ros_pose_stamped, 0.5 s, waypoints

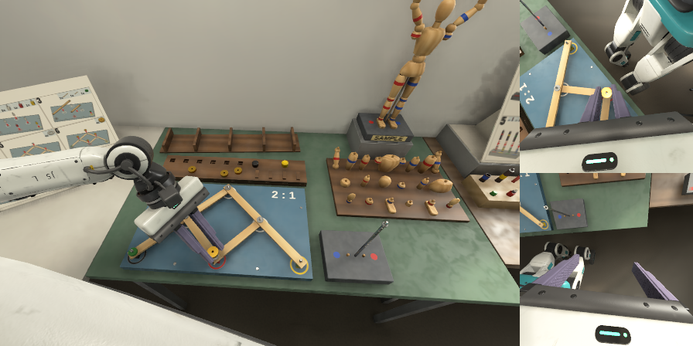R 280 -342 300, 0 0 -100, 0 -100 0, 128. L 287 173 84, -16 -48 -87, -95 31 0, 23. Base. Head 16 50. Camera 144 21 564, 62 18 -76, 28 -96 0
right_pose: {position: {x: 0.2801, y: -0.3421, z: 0.2999}, orientation: {x: -1.000, y: 0.000, z: 0.000, w: 0.000}}
right_gripper: {position: 0.1280}
left_pose: {position: {x: 0.2874, y: 0.1726, z: 0.0835}, orientation: {x: 0.566, y: -0.782, z: 0.153, w: 0.210}}
left_gripper: {position: 0.0234}
base: {forward: 0.0000, left: 0.0000, turn_left: 0.000}
head: {pan: 0.281, tilt: 0.868}

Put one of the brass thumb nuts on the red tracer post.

right_pose: {position: {x: 0.2801, y: -0.3420, z: 0.2996}, orientation: {x: -1.000, y: 0.000, z: 0.000, w: 0.000}}
left_pose: {position: {x: 0.2884, y: 0.1714, z: 0.0777}, orientation: {x: 0.567, y: -0.782, z: 0.153, w: 0.209}}
left_gripper: {position: 0.0000}
base: {forward: 0.0002, left: 0.0000, turn_left: 0.000}
